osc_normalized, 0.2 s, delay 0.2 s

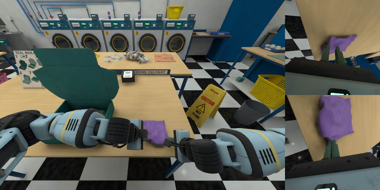R 394 -142 24, 54 21 -81, 83 -1 55, 1. L 401 -15 55, 30 -44 -85, 94 -1 34, 18. Base. Head 0 42. Camera 190 0 514, 74 0 -67, 0 -100 0

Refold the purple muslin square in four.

[-0.001, 0.007, -0.001, 0.032, -0.023, 0.023, 0.98, 0.128, -0.083, 0.020, 0.130, 0.178, 0.037, 0.67, 0.000, 0.000, 0.000, 0.000, 0.000]
